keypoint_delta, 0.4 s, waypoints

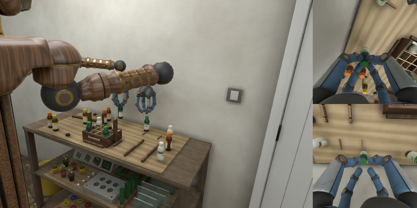R -54 486 1356, -1 100 -1, -33 1 94, 31, tips 0 -25 179, 25 0 178, 0 25 179, -25 0 178. L -245 475 1440, 0 100 1, 68 1 -73, 20, tips 0 18 178, 19 0 179, 0 -21 178, -20 1 179. Base. Camera 1497, 1 30 95, 100 -5 0

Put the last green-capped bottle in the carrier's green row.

R509501506499500507505499499m500500500r500500500 L442447376486500505515500489t500488493i480500489m500519489r521499488 B500500500
